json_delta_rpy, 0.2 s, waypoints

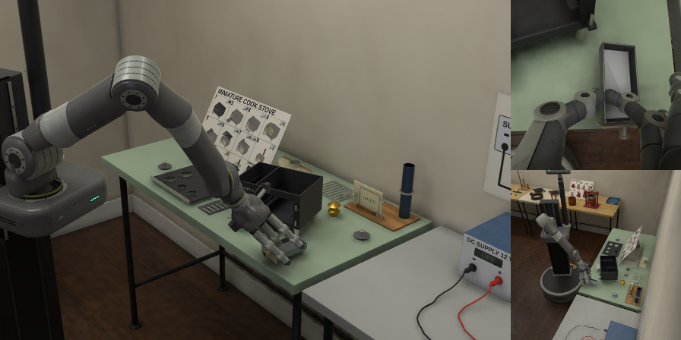R 530 409 49, 28 49 -83, 91 -41 7, 0, tips 0 1 172, 30 105 172, 0 21 175, -30 104 172. Base. Camera 1370 -1131 1057, -46 79 -41, 87 50 0

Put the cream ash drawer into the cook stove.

{"arm": {"position": {"x": -0.3, "y": -0.1, "z": 18.8}, "rotation": {"roll": -0.1, "pitch": -0.1, "yaw": 0.0}, "thumb": {"thumb_x": 0.0, "thumb_y": 19.0, "thumb_z": -11.6}, "index": {"index_x": 0.0, "index_y": -2.3, "index_z": 0.9}, "middle": {"middle_x": 0.0, "middle_y": -33.4, "middle_z": -16.4}, "ring": {"ring_x": 0.0, "ring_y": -3.0, "ring_z": 1.2}}}
